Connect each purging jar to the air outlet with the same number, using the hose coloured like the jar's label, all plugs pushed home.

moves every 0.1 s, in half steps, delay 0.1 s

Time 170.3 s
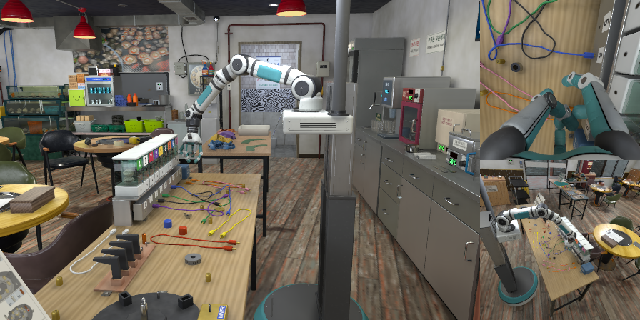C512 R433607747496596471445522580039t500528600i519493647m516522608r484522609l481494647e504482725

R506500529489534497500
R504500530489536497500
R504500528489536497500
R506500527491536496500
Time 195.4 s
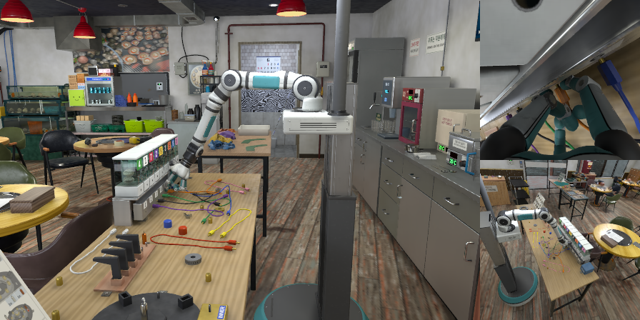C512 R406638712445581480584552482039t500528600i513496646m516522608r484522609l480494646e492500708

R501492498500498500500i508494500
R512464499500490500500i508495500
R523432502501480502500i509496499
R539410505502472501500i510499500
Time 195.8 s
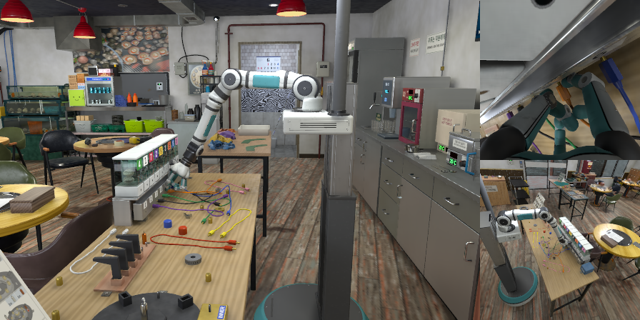C512 R408633711446581478584552487039t500528600i520492645m516522608r484522609l480494646e493493709

R548406509502468499500i502502501
R551418510504466499500i497503502
R551438512504466499500i494502501
R548456515504464499500
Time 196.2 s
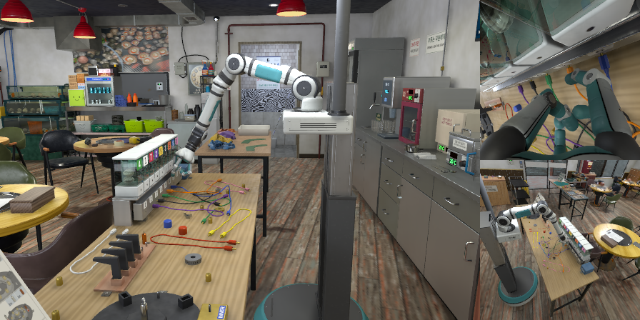C512 R416617712451582469585553505039t500528600i524492646m516522608r484522609l480494646e498480712

R547470518504462499500
R547478518502462501500
R547482518502462501500
R547484518502462501500
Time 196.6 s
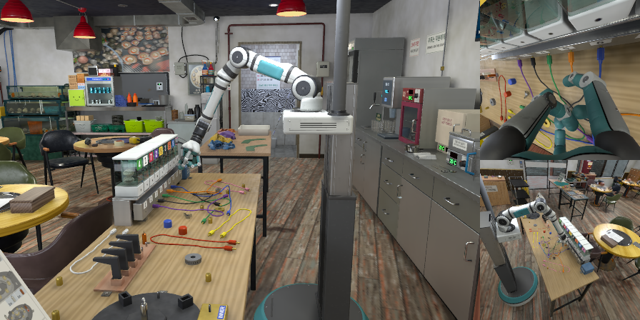C512 R426610716461583459580552530039t500528600i520494646m516522608r484522609l480494646e503473717

R546488516502462501500
R549492517502462501500
R549492517502464501500
R547492518503464503500
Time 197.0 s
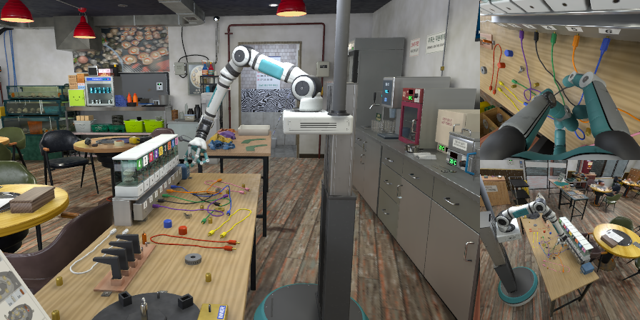C512 R437607719473583452567553553039t500528600i520494646m516522608r484522609l480494646e506472721

R547494518503462503500
R549496517502462501500
R549496517502462501500
R546498516501462504500
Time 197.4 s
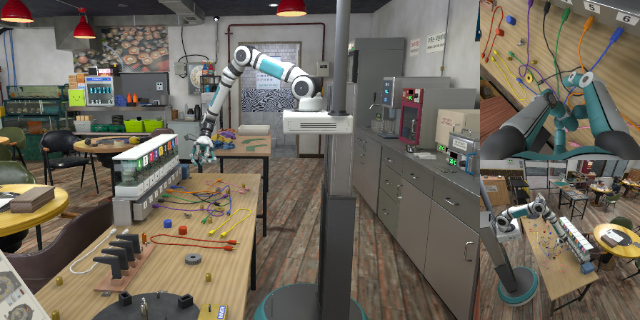C512 R449606724487584447546552572039t500528600i520494646m516522608r484522609l480494646e509471725

R547498518501464504500
R549498517501464504500
R548498515501462502500
R546500516502462501500
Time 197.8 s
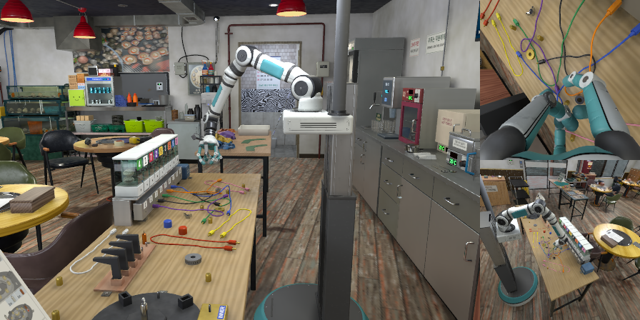C512 R459606727499584446522553582039t500528600i520494646m516522608r484522609l480494646e510471727

R546502516501464504500
R548502515501464504500
R548502515501462504500
R548504515501462504500
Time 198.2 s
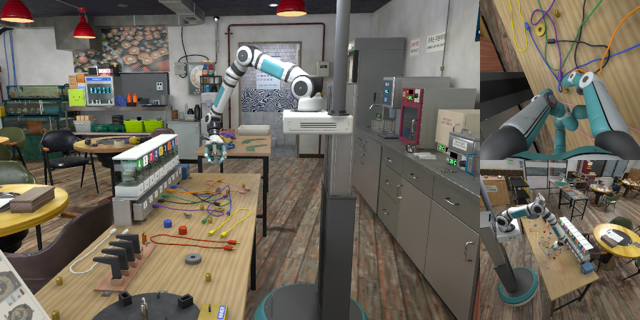C512 R469607731510585448500552585039t500528600i520494646m516522608r484522609l480494646e511471729

R548506515499464502500
R546506516499464502500
R546510516499462504500
R546514514499462504500
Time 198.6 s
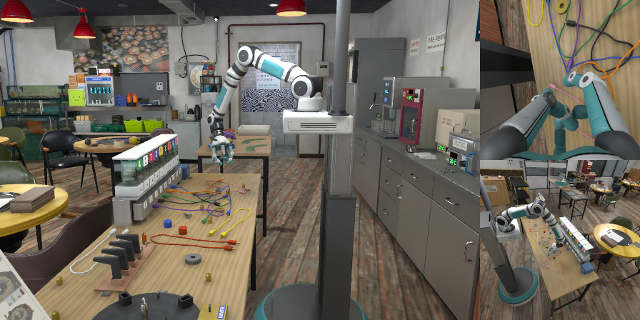C512 R480608735524585453471552580039t500528600i520494646m516522608r484522609l480494646e512471730

R543520513499462502500
R536528510499462502500
R531536508499464502500
R525540507499464502500
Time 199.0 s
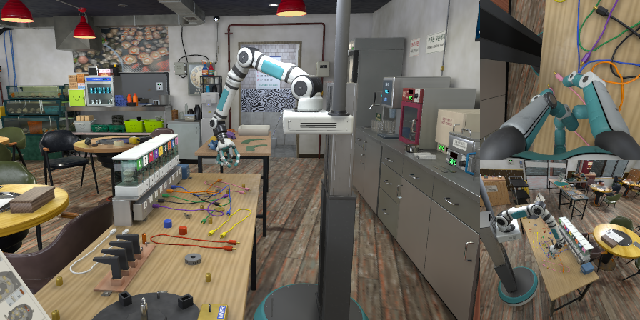C512 R489614738534585460448552568039t500528600i520494646m516522608r484522609l480494646e511475731

R520546505499464502500
R516564504501474502500
R515580502501486502500
R511578503
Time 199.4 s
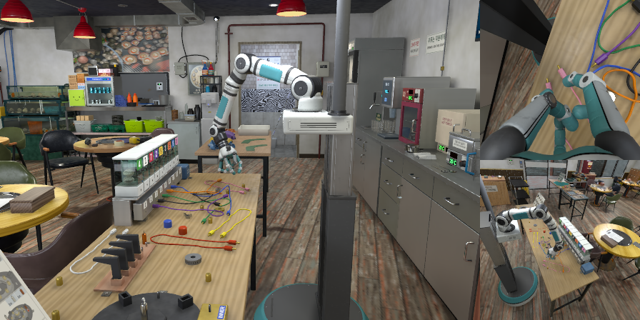C512 R493627740541585467434552554039t500528600i520494646m516522608r484522609l480494646e507486732

R507566502
R504538499
R501512498
hold
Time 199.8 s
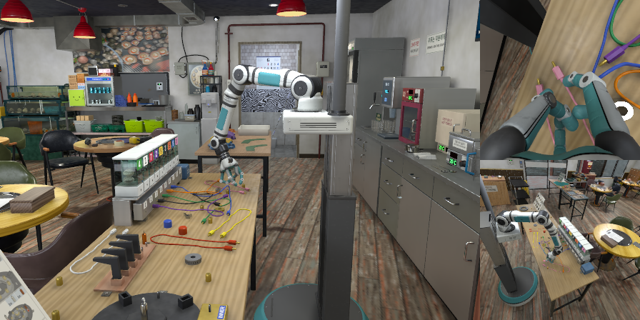C512 R494639740541585468433552553039t500528600i520494646m516522608r484522609l480494646e506494733

hold
R512506492500512500500t500500499
R523514485501522502500
R528518482501526502500t500500499
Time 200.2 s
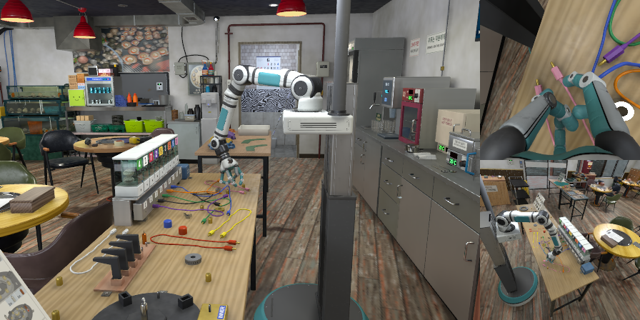C512 R495640739540585466435552555039t500528600i520494646m516522608r484522609l480494646e506494734

R526518482501526502500
R518522489500516500500t500500501
R505524496
R501520498
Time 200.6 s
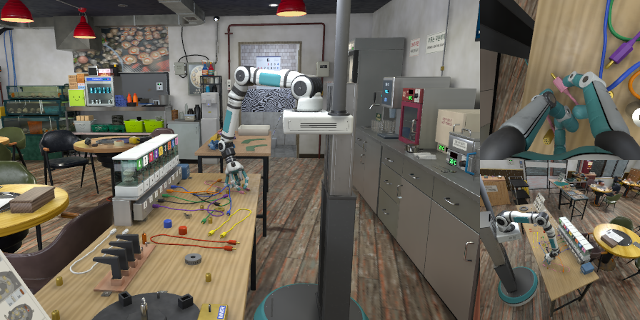C512 R500644736533586461445551566039t500528599i520494646m516522608r484522609l480494646e508496737

R501514498
R502506499t500500499
hold
hold
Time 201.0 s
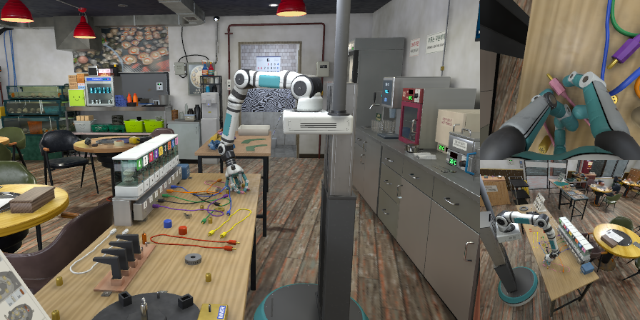C512 R500648736533586460445552566039t500528600i520494646m516522608r484522609l480494646e508499737

Rt500500499
hold
R502500499
Rt500500501
Rt500500502
hold
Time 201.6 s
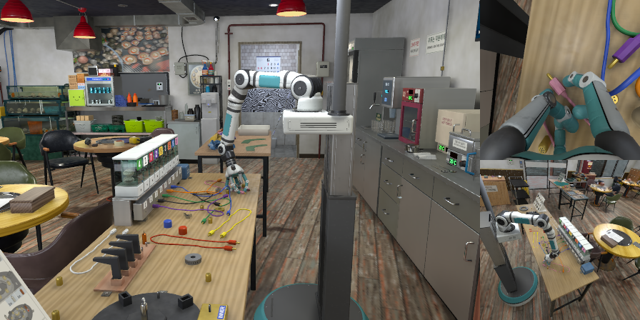C512 R500648736533586460445552566039t500528598i520494646m516522608r484522609l480494646e508499737

hold
Rt500500499i497501500l503501500
Ri494502497l506502497
Ri494502497l506502497
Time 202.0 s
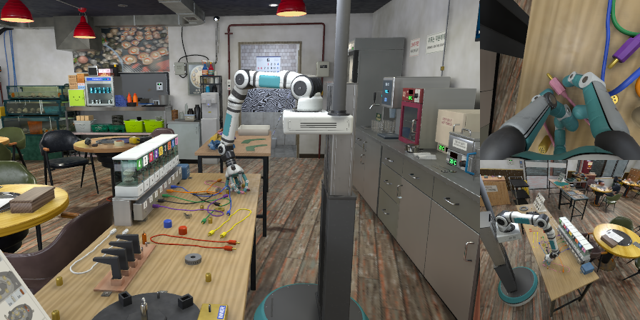C512 R500648736533586461445551566039t500528599i518494646m516522608r484522609l483495646e508499737

Rt500500499i494502497l506502497
Ri494502497l506501497
Ri494501497l506501497
Rt500500501
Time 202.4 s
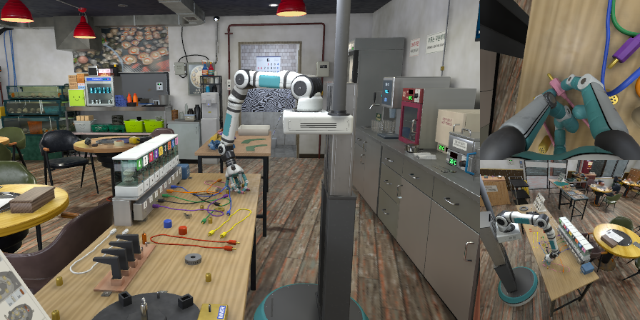C512 R500648736533586461445551566039t500528598i514496644m516522608r484522609l486496644e508499737

Rt500500502
hold
hold
R502504499
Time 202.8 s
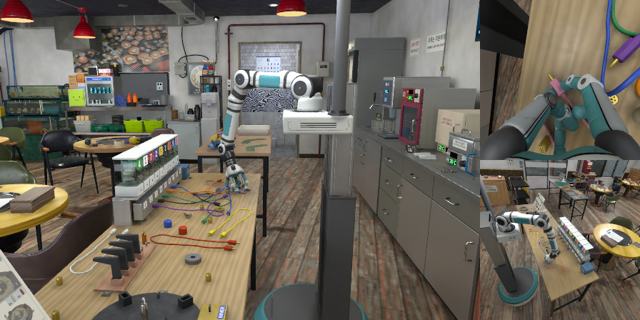C512 R500648736533586461445551566039t500528600i514496644m516522608r484522609l486496644e508499737

R502510499
hold
R501504498
Ri495502497
hold
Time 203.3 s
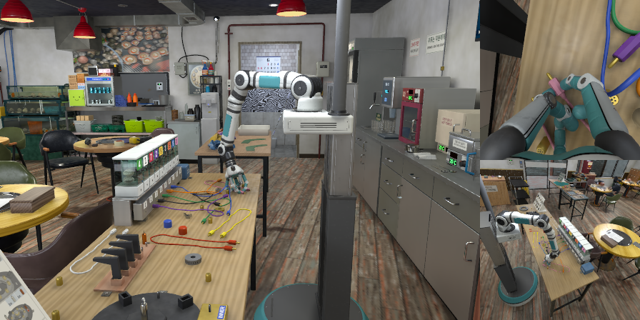C512 R499649736533586460445552566039t500528600i514495643m516522608r484522609l486495643e508500738

Ri491504499l509503499
Ri486505492l515505492
hold
Ri486505490
Ri486504491
hold
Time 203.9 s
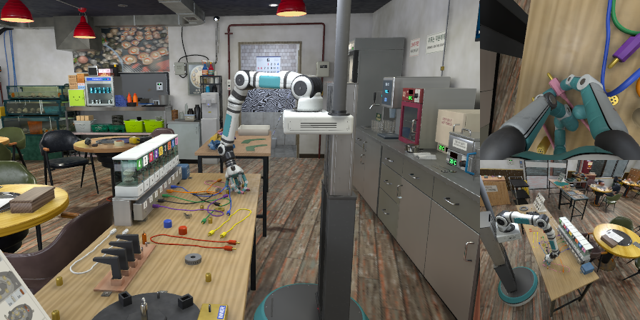C512 R500649736533586460445552565039t500528600i514496644m516522608r484522609l487496644e508500737

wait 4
R502492499
R502482499
R502484499
R503492497
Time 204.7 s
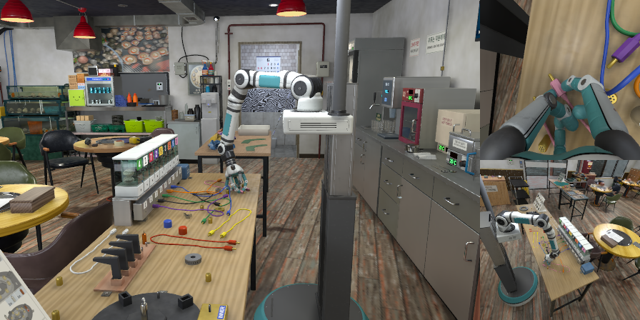C512 R499647736533586461445552566039t500528600i514498644m516522608r484522609l487498644e508498737

hold
R502498499l514501492
R501492502
R497462505
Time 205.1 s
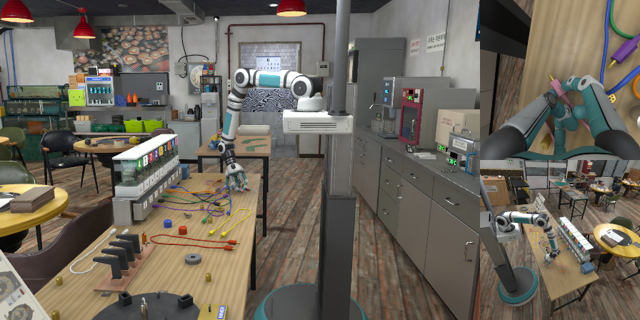C512 R500646736533586461445551566039t500528600i514498644m516522608r484522609l487498644e508497737

R492428509500502500500
R489410512500508500500
R487404514498516501500
R482400518496524501500
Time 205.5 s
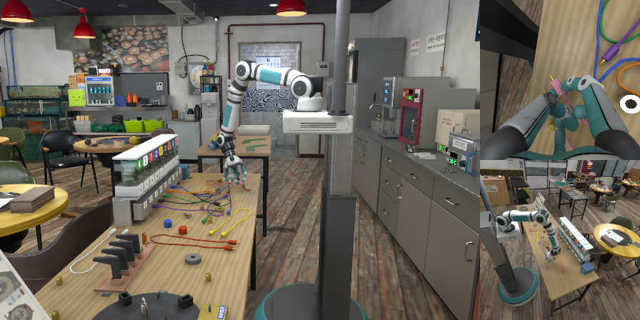C512 R498633738532586460446551567039t500528600i514498644m516522608r484522609l487498644e510486736

R476396519494532502500
R474396520495534504500
R474396520495532504500
R476394517495532504500
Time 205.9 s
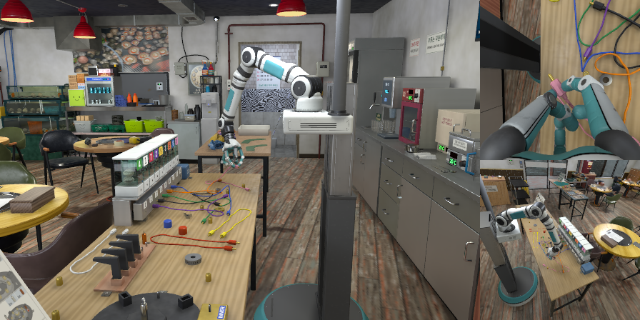C512 R492611742520585452461552576039t500528600i514498644m516522608r484522609l487498644e518470736

R477394515495534504500
R480394510495534504500
R481392507495532504500
R483392505495532506500
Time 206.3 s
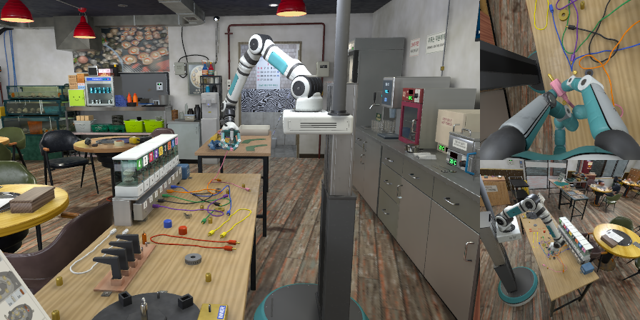C512 R486588745505584446480554582039t500528600i514498644m516522608r484522609l487498644e528456733

R484392502497532505500
R485392498497532503500
R486392496497532505500
R488392495497534505500
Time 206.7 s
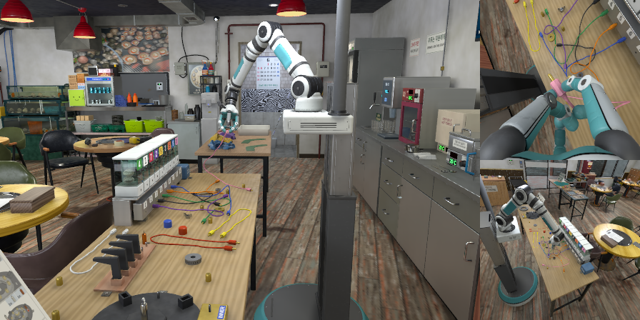C512 R482564746489583445499555583039t500528600i514498644m516522608r484522609l487498644e538442725

R488390495497534505500
R488390495498532507500
R490392495498532507500
R492396494497530505500
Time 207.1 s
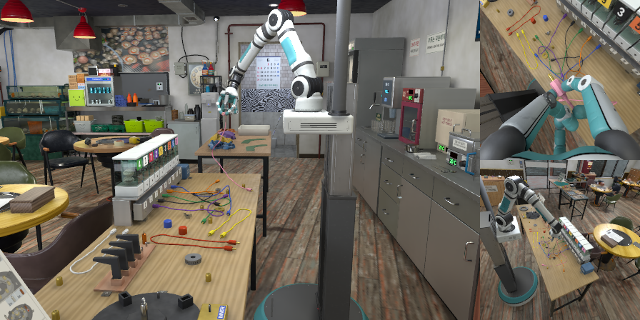C512 R478540745471581449517557581039t500528600i514498644m516522608r484522609l487498644e550431713

R493402496499528504500
R493416498499524504500
R495428497499522504500
R497442497499518504500
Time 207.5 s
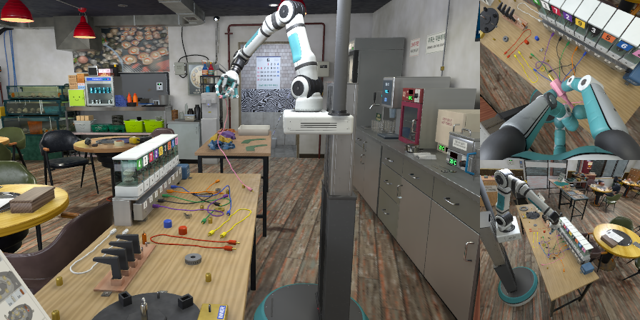C512 R476519744458580456532558575039t500528600i514498644m516522608r484522609l487498644e560425701

R499452496501514502500
R498456499501512502500
R498458499499512502500
R498460499499512502500
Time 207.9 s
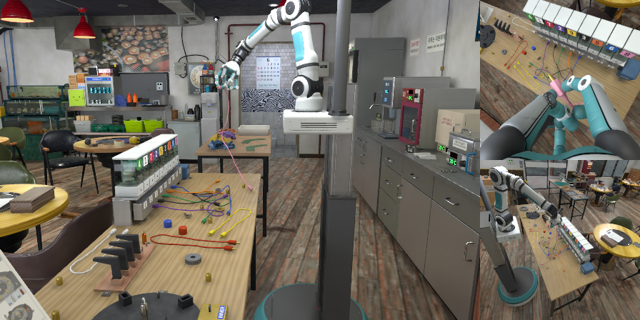C512 R474506744451578462540559570039t500528600i514498644m516522608r484522609l487498644e567422694

R499460498501510502500
R499460496501510502500
R497458497501512502500
R498460499501512502500
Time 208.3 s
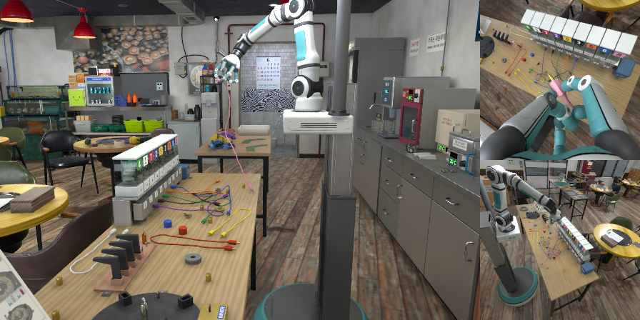C512 R474499744447578466545560567039t500528600i514498644m516522608r484522609l487498644e570422690

R499460498501512502500
R499460498501512502500
R499458498501512504500
R498458499501512502500
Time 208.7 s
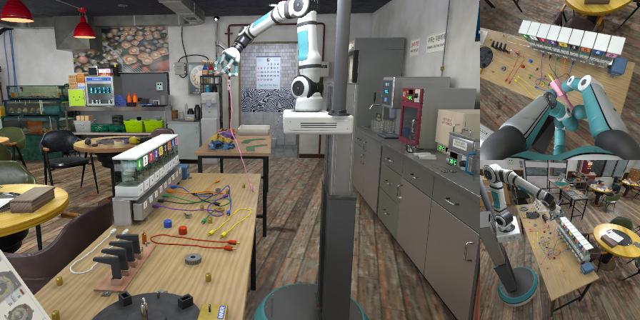C512 R473489743443577472551560562039t500528600i514499643m516522608r484522609l487498644e574421684

R497458497501512502500
R497456497501512502500
R499452498501514502500
R498442499503518503500
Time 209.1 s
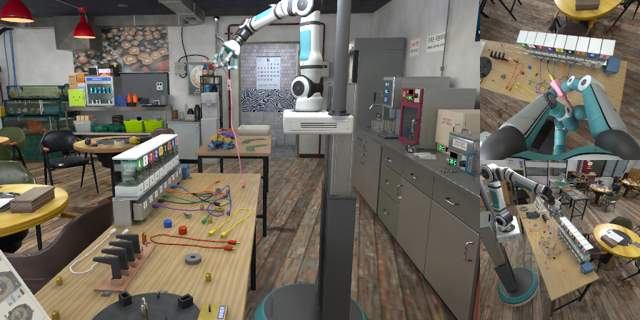C512 R472481743440576477555560558039t500528600i514499643m516522608r484522609l487498644e577421681

R497432497503520503500
R496430495501516502500
R497438497501512502500
R498462501501508502500
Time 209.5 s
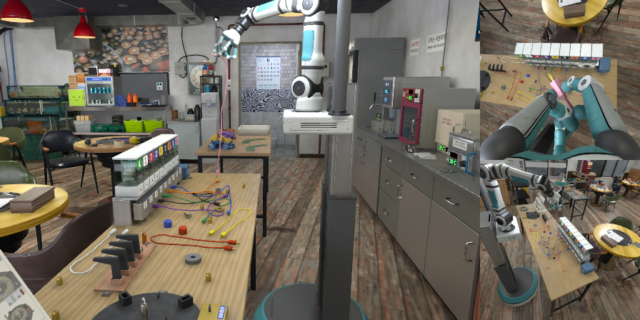C512 R471467742436576487561561551039t500528600i514499643m516522608r484522609l487498644e581421677

hold
hold
hold
hold
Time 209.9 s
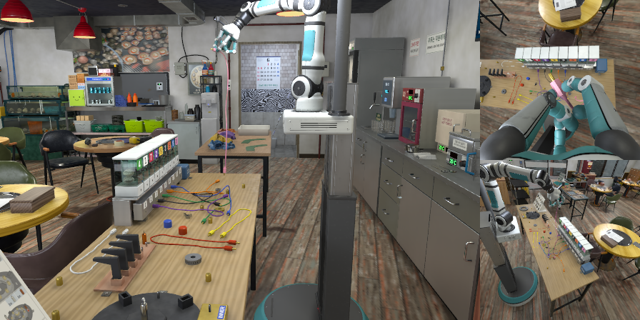C512 R471462742435575489562561549039t500528600i514499643m516522608r484522609l487498644e582421676

hold
R501502502
hold
hold
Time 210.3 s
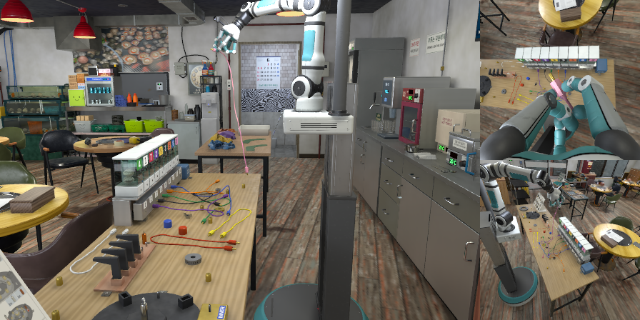C512 R470462742435575489562561549039t500528600i514499643m516522608r484522609l487498644e582421676

hold
hold
hold
hold
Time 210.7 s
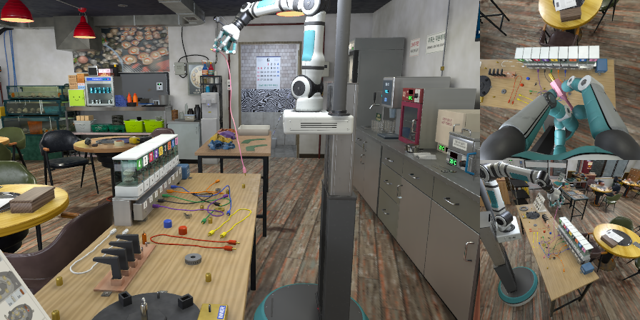C512 R470463742435575489562561549039t500528600i514499643m516522608r484522609l487498644e582421676

hold
hold
hold
hold
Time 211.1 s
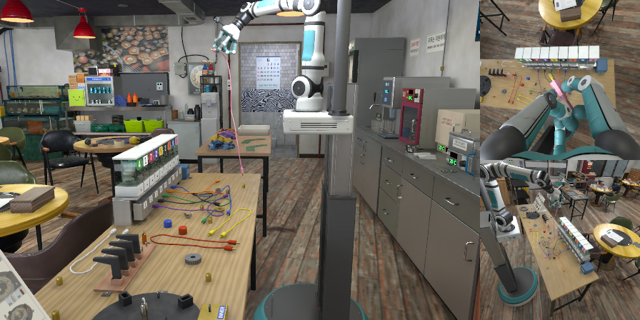C512 R470463742435575489562561549039t500528600i514499643m516522608r484522609l487498644e582421676

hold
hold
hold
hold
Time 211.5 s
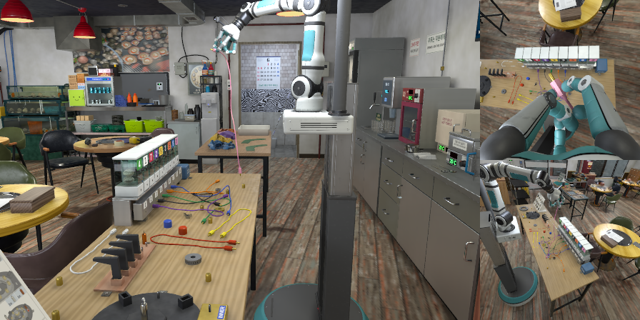C512 R470463742435575489562561549039t500528600i514499643m516522608r484522609l487498644e582421676

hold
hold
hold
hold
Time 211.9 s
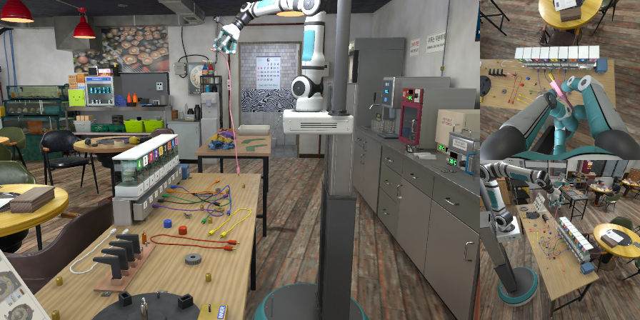C512 R470463742435575489562561549039t500528600i514499643m516522608r484522609l487498644e582421676

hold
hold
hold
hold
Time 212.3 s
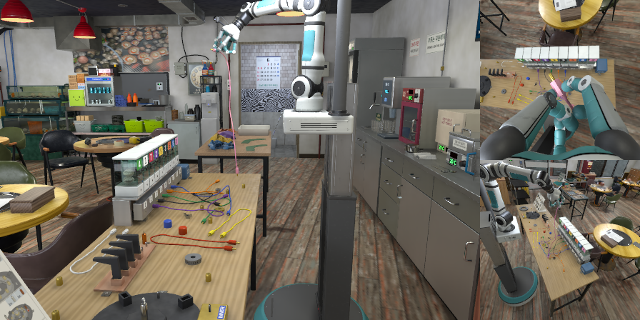C512 R470463742435575489562561549039t500528600i514499643m516522608r484522609l487498644e582421676

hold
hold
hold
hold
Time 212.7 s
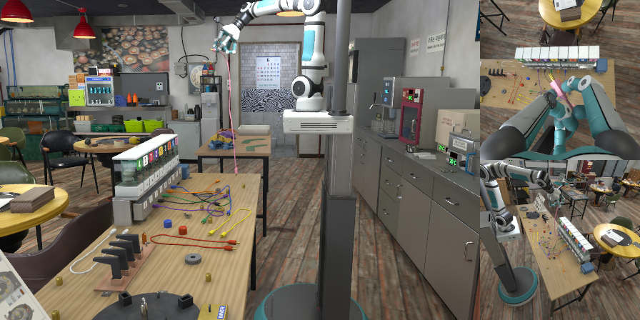C512 R470463742435575489562561549039t500528600i514499643m516522608r484522609l487498644e582421676

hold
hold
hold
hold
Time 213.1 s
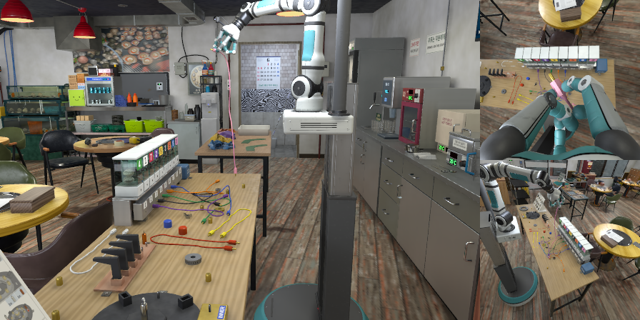C512 R470463742435575489562561549039t500528600i514499643m516522608r484522609l487498644e582421676

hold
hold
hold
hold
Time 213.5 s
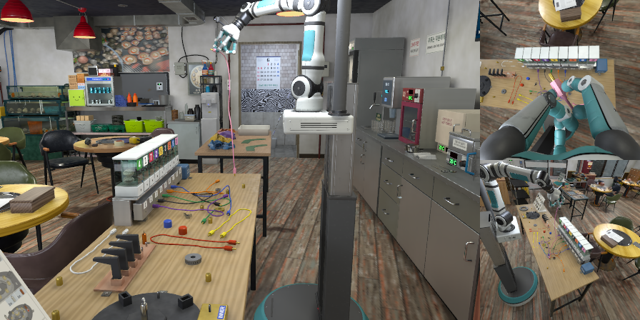C512 R470463742435575489562561549039t500528600i514499643m516522608r484522609l487498644e582421676

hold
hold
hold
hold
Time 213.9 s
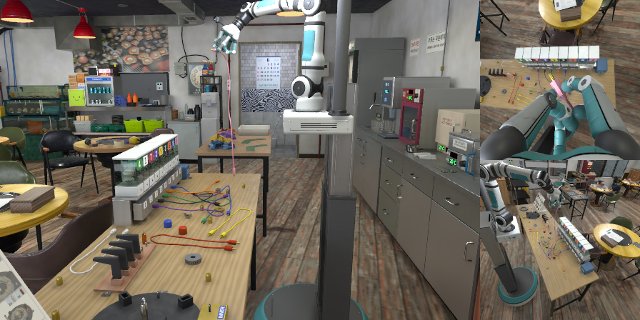C512 R470463742435575489562561549039t500528600i514499643m516522608r484522609l487498644e582421676

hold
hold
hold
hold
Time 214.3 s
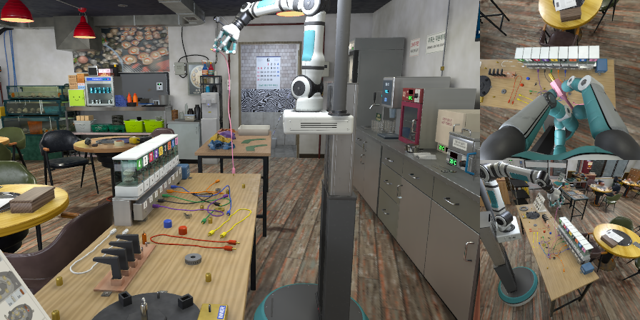C512 R470463742435575489562561549039t500528600i514499643m516522608r484522609l487498644e582421676

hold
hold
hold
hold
